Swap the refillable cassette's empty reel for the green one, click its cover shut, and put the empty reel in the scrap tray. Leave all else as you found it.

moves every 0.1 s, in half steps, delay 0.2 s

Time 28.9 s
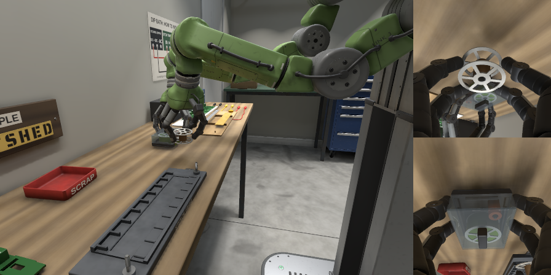C518 R468557448492594468597500474067t518458646i518541646m482541646r482459646e551505469 L482547409485593532409500458044t519530646i518470646m482476645r482524645e566506375

R503508501t500501500i500500501m500500501r500500501 L477500484500486500500
R503510501t500499500i500501500m500501500r500499500 L460500470500476500500
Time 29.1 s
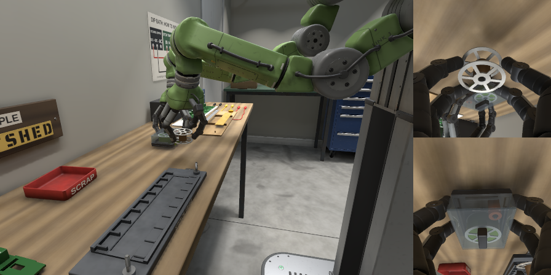C518 R468558449492594468597500474068t518458646i518542646m482542646r482458646e551505469 L481547408484593532411500455044t519530646i518470646m482476645r482524645e565506375

Rt500499500i500501500m500501500r500499500 L445498461500468500500e465492500
Rt500498500i500501500m500501500r500499500e498504501 L437500456500464500500e477490500
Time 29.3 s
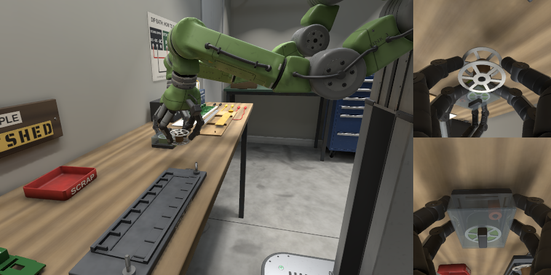C518 R468559449492594468597500474072t518456646i518544647m482544647r482456647e551505469 L476547405481593530415500447044t519530646i518470646m482476645r482524645e563506375

Rt500498500i500501500m500501500r500498500 L433500453500462500500i501523493m501513497r501487497
R505490504t500492500i500508500m500507500r500492500 L433500453500462500500
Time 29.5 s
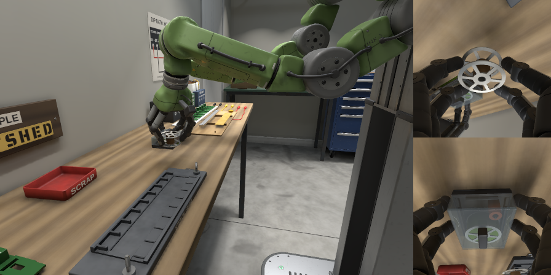C518 R468559449491594468597500474074t518455646i518545647m482545647r482456647e551505469 L469547400478593528423501436044t519530646i518470646m482476645r482524645e559504375

R504468511t500494500i500507500m500507500r500493500 L432496454498462501500
R507450524i500505500m500505500r500496500 L434500455498462501500
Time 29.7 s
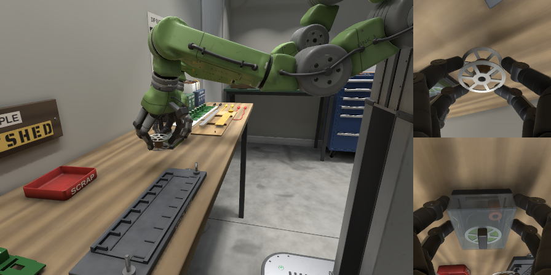C518 R469557449491594468597500474082t518451646i518548647m482548647r482451647e551506469 L461547395474593525433501426044t519530646i518470646m482476645r482524645e554504375

R513436539r500499500 L434500455499462503500
R518438554 L433500453499462503500
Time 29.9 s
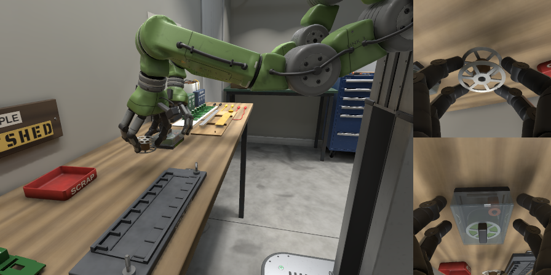C518 R469552452491594468597500474086t518449646i518551647m482551647r482449647e551505470 L453547390471594521443501418044t519530646i518470646m482476645r482524645e549503374

R520446570 L434500455498462501500
R521458567499500498500 L434498455498462501500
